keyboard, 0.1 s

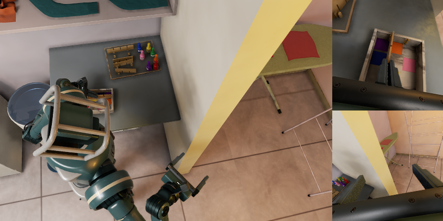R 162 949 207, 64 33 69, 72 5 -69, 110. L -334 1381 724, 69 72 7, 10 0 -99, 3. Base. Camera 1433, 6 91 42, 100 -6 0

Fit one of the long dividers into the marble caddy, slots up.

L> f2 x3
